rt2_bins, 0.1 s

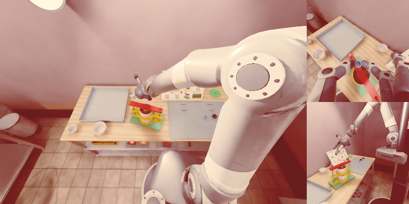R 439 440 373, 33 53 -78, 85 -53 0, 16, tips 0 -20 175, 30 100 174, 0 19 178, -30 100 174. Base. Head 19 55. Camera 7 180 980, 54 19 -82, 33 -94 0

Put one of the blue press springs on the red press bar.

0 127 142 120 128 127 123 253 128 128 128 128 128 128 128 128 128 128 128 128 128 128 128 128 128
